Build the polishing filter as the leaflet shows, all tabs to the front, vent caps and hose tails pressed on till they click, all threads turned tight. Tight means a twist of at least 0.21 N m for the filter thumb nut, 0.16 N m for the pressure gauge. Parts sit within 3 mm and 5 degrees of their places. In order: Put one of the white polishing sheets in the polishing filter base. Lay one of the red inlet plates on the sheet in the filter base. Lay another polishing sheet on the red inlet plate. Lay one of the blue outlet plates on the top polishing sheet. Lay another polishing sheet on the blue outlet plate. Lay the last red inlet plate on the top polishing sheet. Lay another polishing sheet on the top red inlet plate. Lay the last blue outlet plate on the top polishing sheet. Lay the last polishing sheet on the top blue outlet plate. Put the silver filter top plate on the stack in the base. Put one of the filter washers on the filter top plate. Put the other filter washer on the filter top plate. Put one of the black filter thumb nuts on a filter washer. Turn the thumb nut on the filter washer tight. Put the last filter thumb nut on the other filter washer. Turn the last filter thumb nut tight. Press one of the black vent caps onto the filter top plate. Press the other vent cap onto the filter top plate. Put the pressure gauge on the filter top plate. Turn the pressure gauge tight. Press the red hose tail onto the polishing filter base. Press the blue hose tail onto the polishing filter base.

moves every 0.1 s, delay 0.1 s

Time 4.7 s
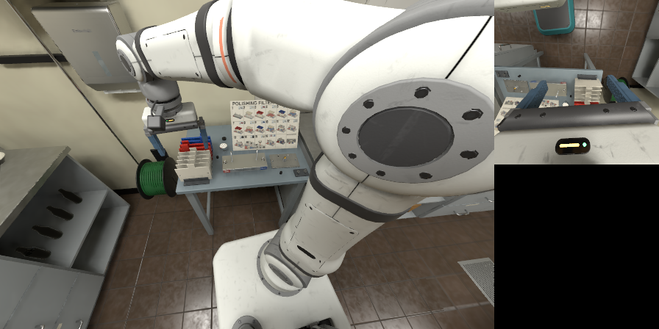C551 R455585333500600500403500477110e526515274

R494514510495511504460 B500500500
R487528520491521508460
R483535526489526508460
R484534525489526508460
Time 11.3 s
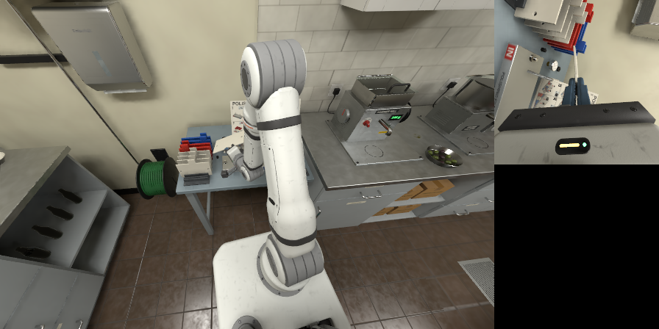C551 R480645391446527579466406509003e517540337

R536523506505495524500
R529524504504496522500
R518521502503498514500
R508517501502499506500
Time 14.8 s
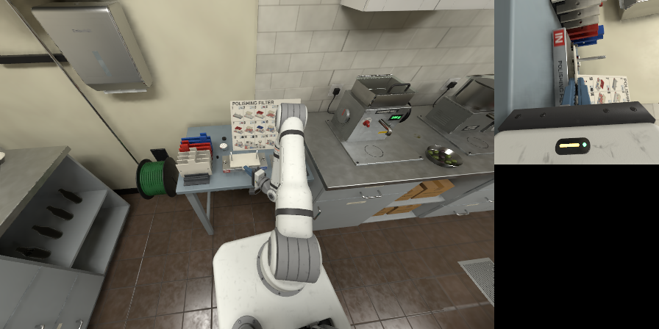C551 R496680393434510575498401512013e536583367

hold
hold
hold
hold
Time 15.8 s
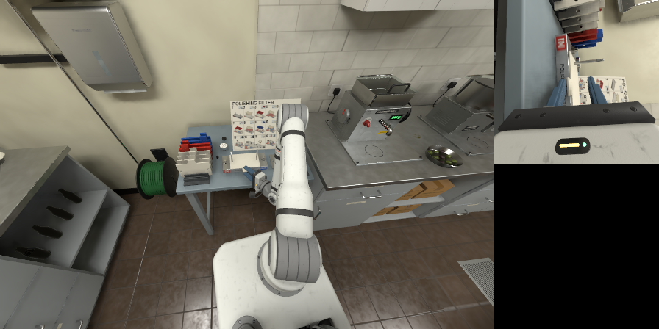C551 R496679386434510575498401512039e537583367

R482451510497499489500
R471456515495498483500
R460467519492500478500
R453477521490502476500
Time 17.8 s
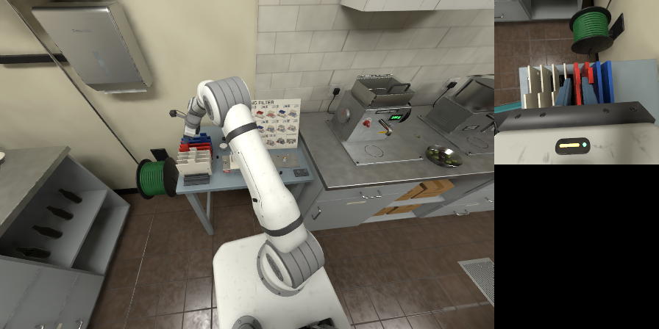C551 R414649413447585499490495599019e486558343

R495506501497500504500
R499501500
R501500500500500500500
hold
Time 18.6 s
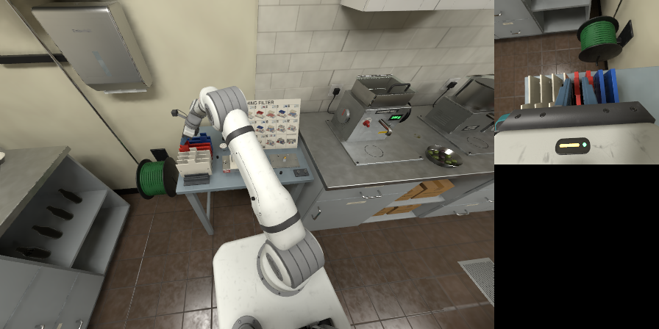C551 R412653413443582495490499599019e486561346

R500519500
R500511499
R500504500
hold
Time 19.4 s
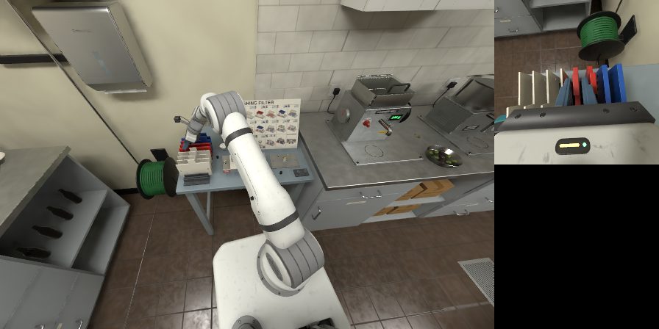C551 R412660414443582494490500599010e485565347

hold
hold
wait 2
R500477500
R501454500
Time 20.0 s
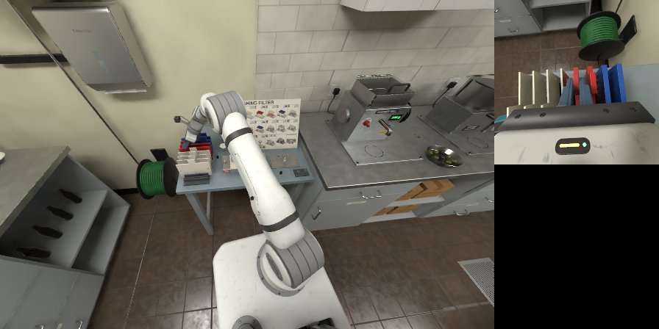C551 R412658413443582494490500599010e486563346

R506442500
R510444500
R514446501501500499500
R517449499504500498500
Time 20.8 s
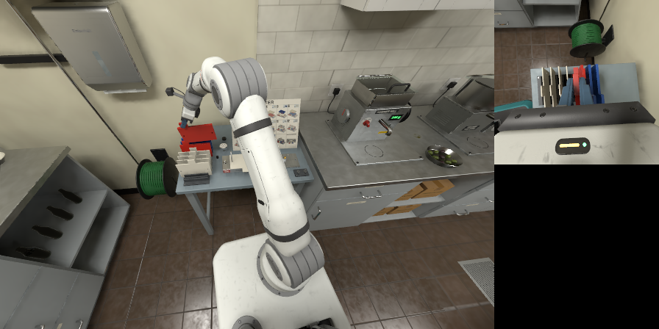C551 R423622410449586511490482598010e495541331

R518505482523498491500
R519507483523496492500
R520508484523495492500
R521509485522494493500
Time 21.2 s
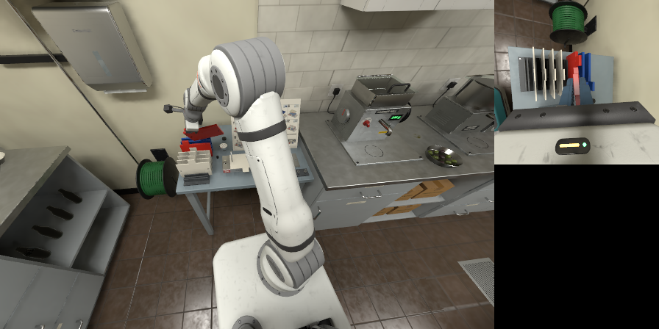C551 R432625402459581542481448583010e500528313

R519509489518494495500
R517508493514496496500
R514508494512496497500
R516508493512495498500
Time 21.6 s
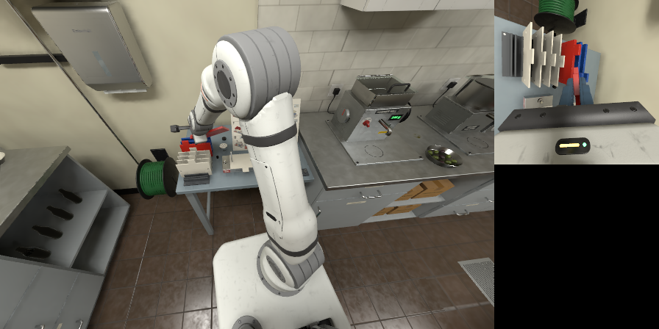C551 R439628398460572557472432567010e502525308

R525512492516493498500
R533516491520491498500
R540520491522490500500
R543522492522491503500
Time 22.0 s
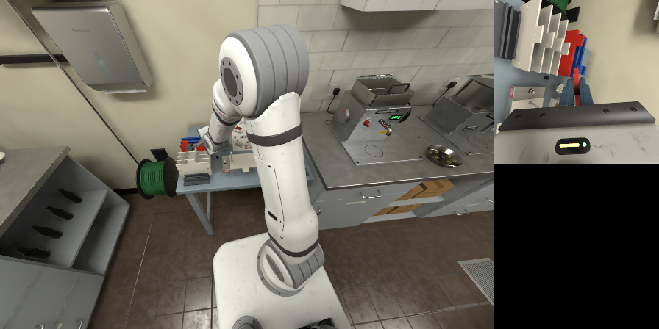C551 R449634395455558568464419546010e504524308

R546524494521492507500
R548526496519493512500
R546527496516495517500
R543528497514497520500
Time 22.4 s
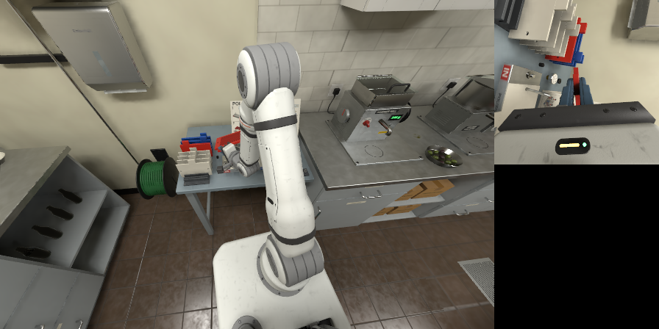C551 R472646392439527575475404514010e511539335

R536528498512498520500
R528527499509499519500
R516522500506500512500
R506516500
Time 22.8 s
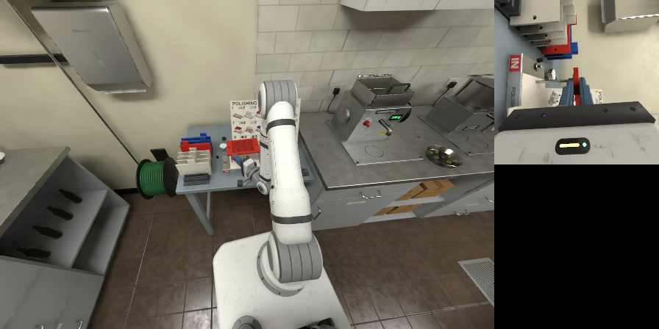C551 R483658391434501575499400500010e521565358

R500507500501500501500
R500502500
hold
hold
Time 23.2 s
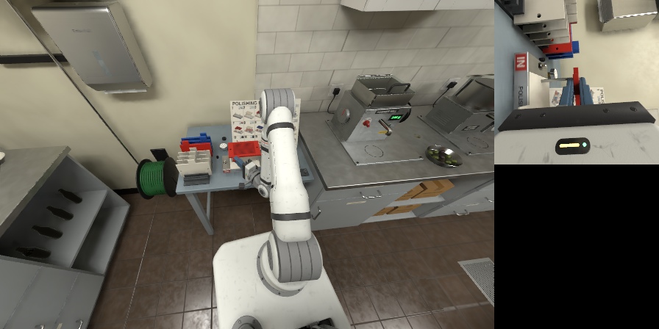C551 R484660391434500575500400500010e521568360

R500502500
R500505500
R500505500
R500504500501500500500
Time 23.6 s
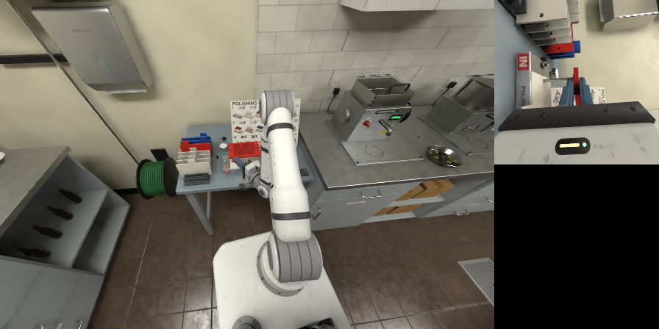C551 R484661391434500575500400500010e521569361

R500504500
R500504500
R500502500
hold
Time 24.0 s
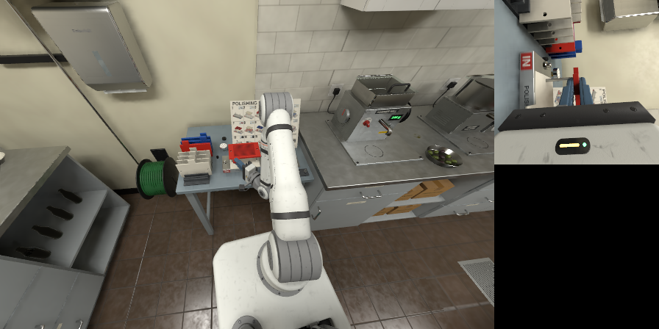C551 R484663391434499575500400499010e521572362

R500500500
hold
R500502500
R500512500498500499500
R500524500496500499500
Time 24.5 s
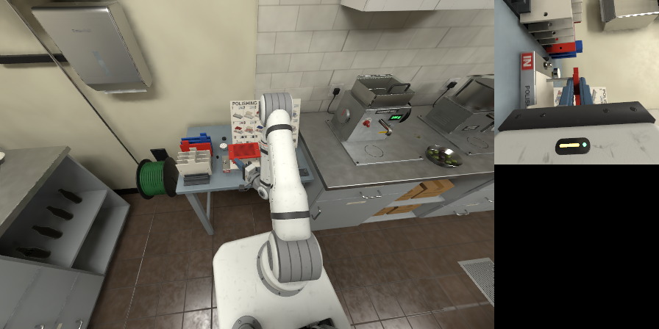C551 R484664391434500575500400500010e521574363

R499529500495500500500
R499529500496500500500
R500523500497500499500
R500517500
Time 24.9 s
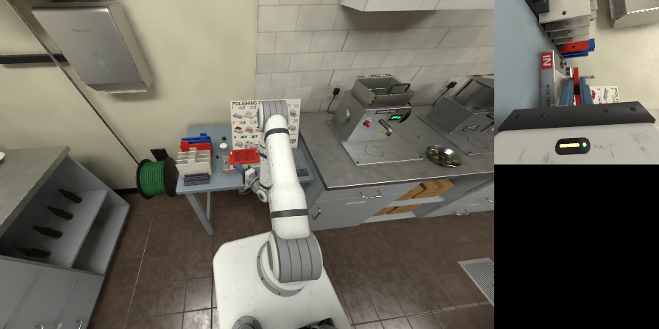C551 R484676391435505575500400507010e521583367

R500508500
hold
hold
R500500500500500500525
hold
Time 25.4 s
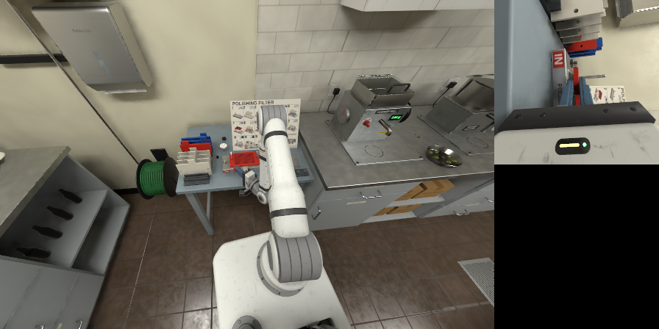C551 R484679391435506575499400508010e521585367

hold
hold
hold
hold
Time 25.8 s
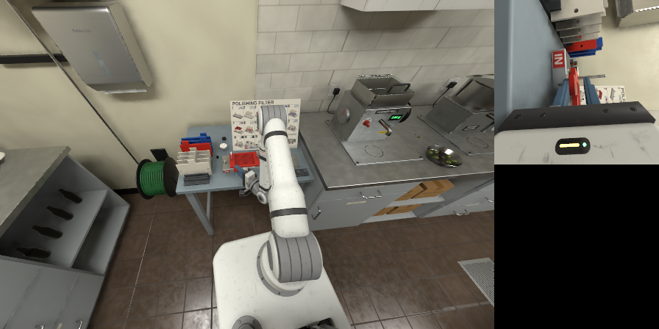C551 R484679391435506575499400508034e521585367

hold
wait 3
R502498483
R503493469499500500484
R501475478499500499500
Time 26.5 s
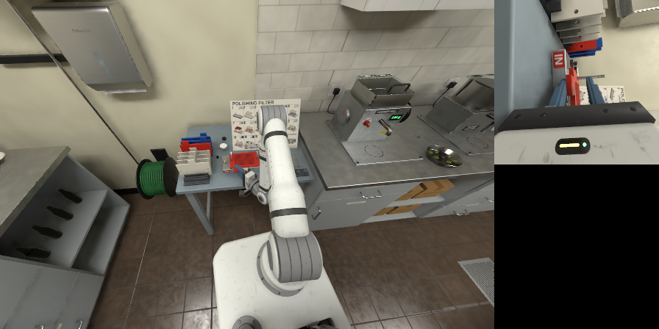C551 R484679389434506575499400508035e521586367

R496457496499500496500
R488451506498500489500
R480455507495501482500
R472465507492503477500
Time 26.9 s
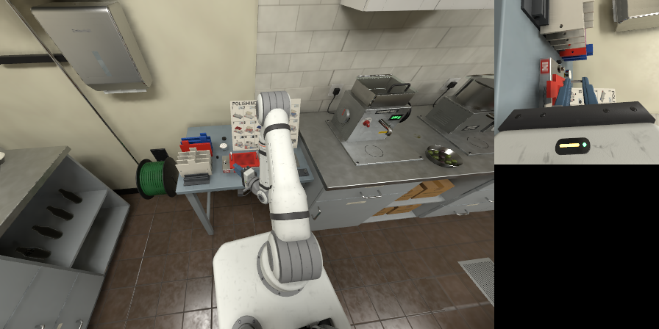C551 R482665384435513575491401510019e518566359

R467475506489505475500
R462483506484508477500
R459486505479511482500
R460489502475513489500
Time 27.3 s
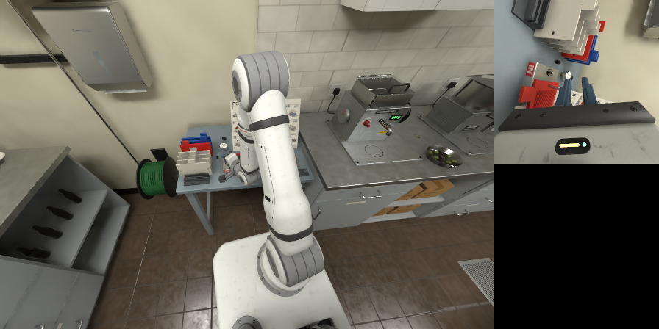C551 R466652388454549574459414531019e502531321

R463493500472514496500
R466496499471513501500
R469498499472511504500
R477499498478508505500
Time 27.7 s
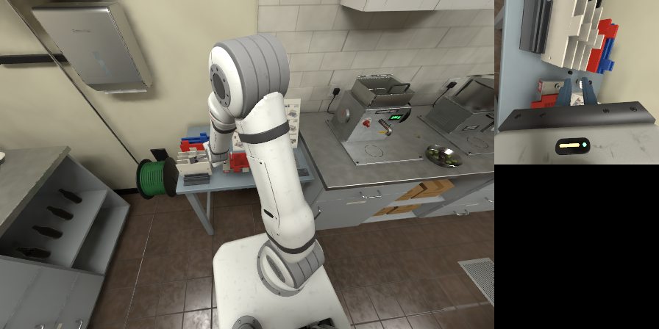C551 R452649388468575559463433565019e500527313

R484499498484505505500
R487499499488503505500
R487499499489503505500
R486499499487503505500
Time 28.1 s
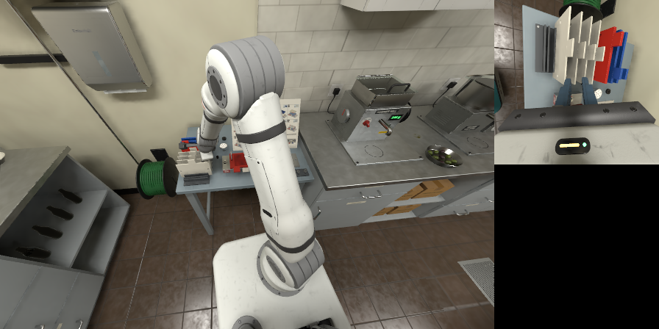C551 R444649388467585540474451583019e498529314

R482499498481504508500
R476499498475505512500
R473500498473504514500
R474502498475503514500
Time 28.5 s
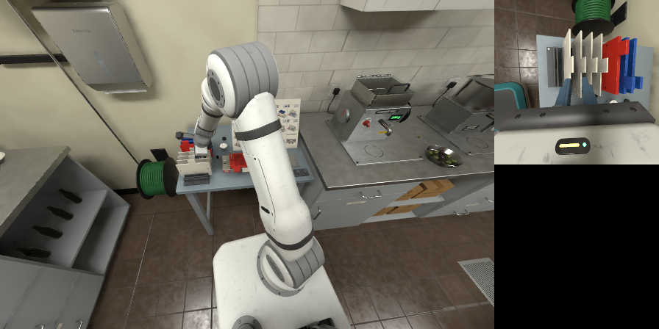C551 R434648387456589514486477596019e496534322

R481507498482502511500
R489511499488501508500
R495508499
hold
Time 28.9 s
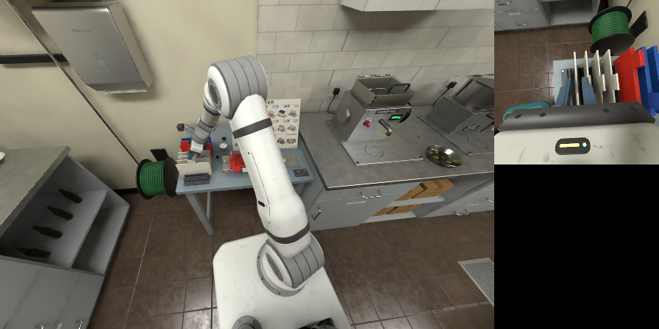C551 R427651386444583495489498599019e495540329

hold
hold
R501509500
R500517500
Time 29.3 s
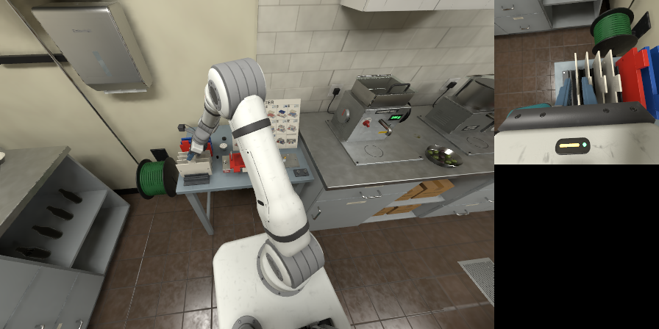C551 R427652386443582494489499599019e494540330

R500521500
R500519500
R501512499
hold
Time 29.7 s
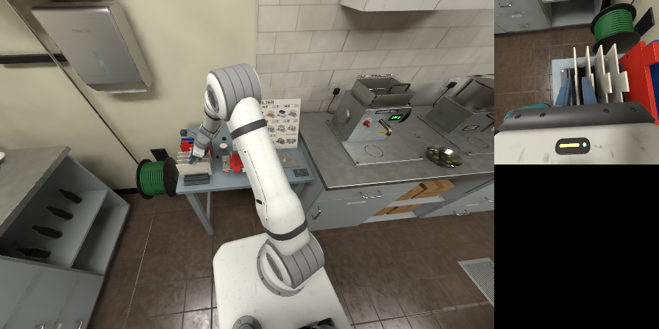C551 R427659386443582494489499599019e492544334

hold
R500500500500500500481
hold
hold
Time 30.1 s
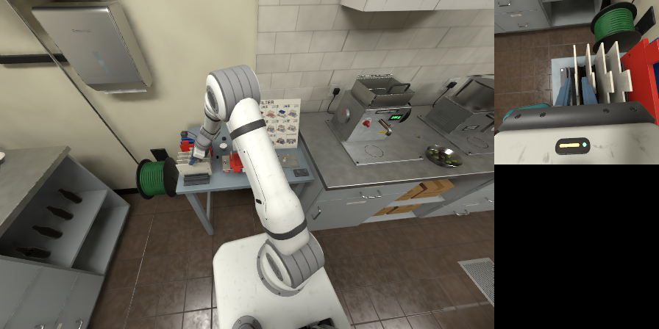C551 R427660386443582494489499599017e492545334

hold
hold
hold
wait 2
R500476500
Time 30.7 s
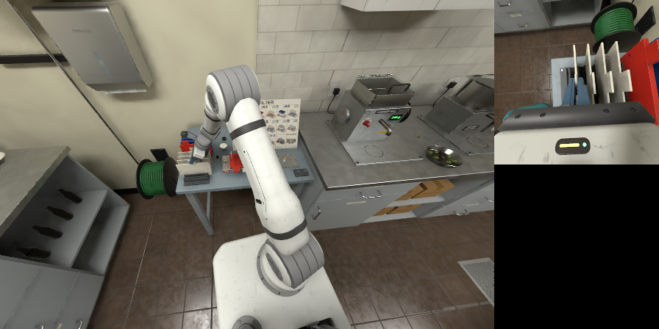C551 R427660386443582494489499599003e492545334

R500452499
R502441496502500500500
R505446490505500501500
R510455479511500502500
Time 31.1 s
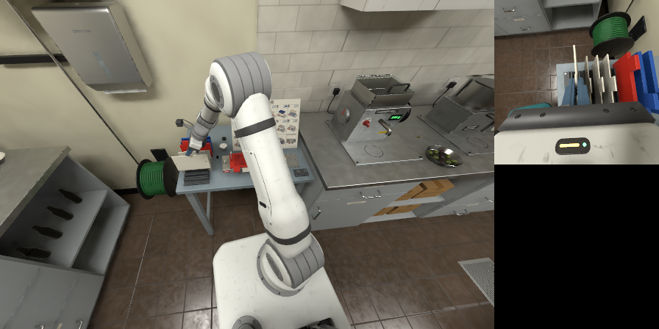C551 R428642385443582496490497599003e496537327

R517463469518499502500
R520470467522499499500
R520476474524499496500
R516485489524498493500
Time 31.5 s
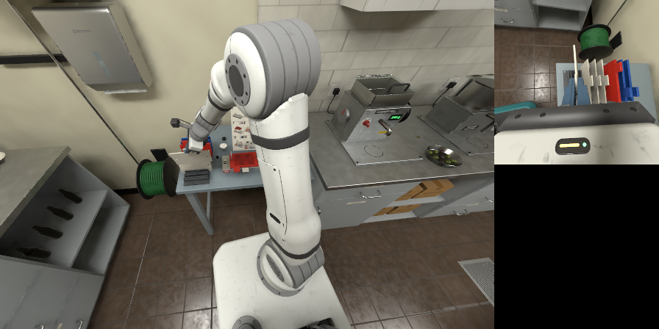C551 R436626372443579522488466593003e509520300

R514494502523497489500
R512502510522497487500
R512506513520497487500
R512506511516497490500
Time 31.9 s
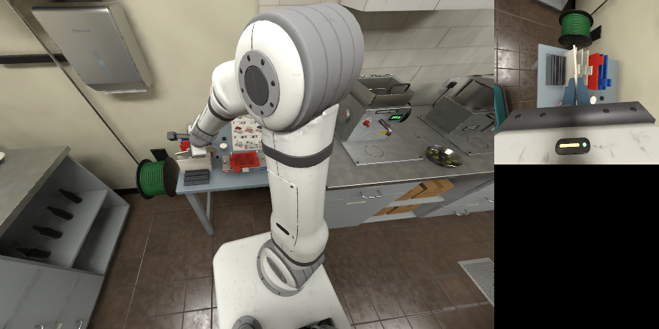C551 R441625374455577545476441577003e511518293

R508504508512498493500
R506504506510498495500
R506504506509498496500
R509505507509498496500
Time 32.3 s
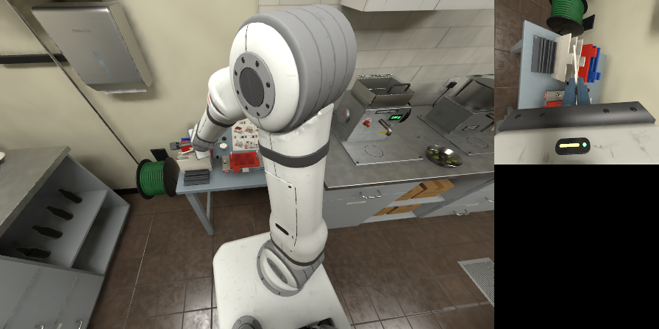C551 R444627377460573555469433567003e510519294

R515509510514496493500
R522513514520494491500
R529517517523493491500
R535519519523492493500
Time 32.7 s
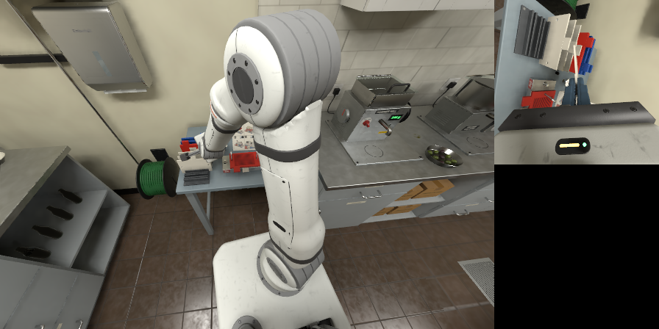C551 R453632383463560571455422543003e507521300

R543521519522491498500
R548524519520491504500
R551525516516492511500
R551526512511492517500
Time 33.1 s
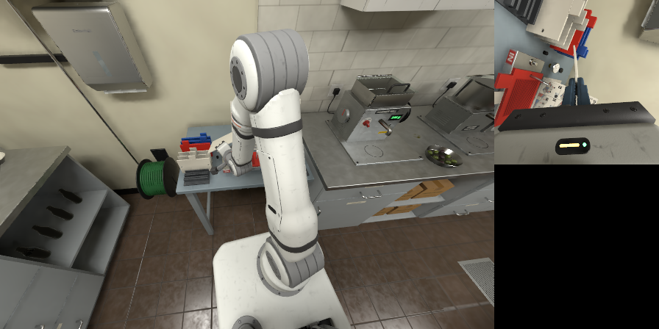C551 R470641390454540579453413516003e507527315

R548525507508493522500
R543524504506495525500
R536525502505496525500
R529525501504497522500
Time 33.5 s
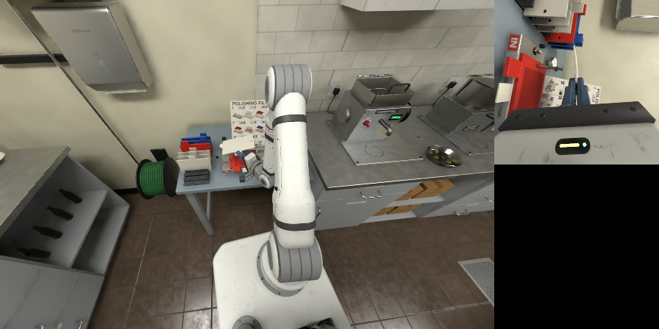C551 R491653393437510577487401502003e528554352

R518522500503498514500
R508517500502499506500
R501509500
R500503500
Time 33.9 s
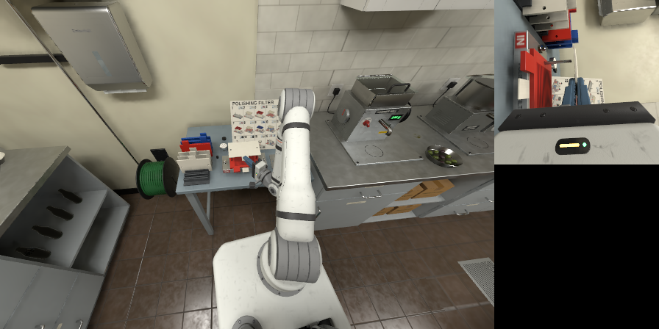C551 R496660393434500575500400499003e536569361

R500500500500500500500
hold
R500500500
R500502500
R501505500
R501506500
